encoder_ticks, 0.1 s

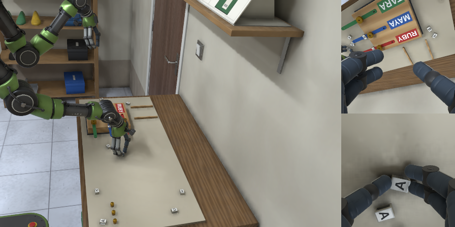R joints -17 20 54 13 -38 138, 617 -76 29, 10 -20 -97, -70 -71 8, 17, tips 0 -16 143, 12 16 145, -12 19 145. L joints 17 16 124 -12 -105 -140, 533 345 389, 18 -23 -96, 53 84 -11, 35, tips 0 27 145, 12 -25 147, -12 -26 146. Torso joints 839. Base. Camera 421 -1261 957, 28 82 -51, 96 -27 10
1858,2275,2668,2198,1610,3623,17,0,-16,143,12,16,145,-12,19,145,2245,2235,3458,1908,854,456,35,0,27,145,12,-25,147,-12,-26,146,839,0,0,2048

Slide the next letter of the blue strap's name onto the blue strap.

1859,2273,2676,2201,1602,3616,1,0,-13,142,12,15,144,-12,14,144,2245,2235,3458,1908,854,456,35,0,26,145,12,-26,147,-12,-26,147,839,0,0,2048
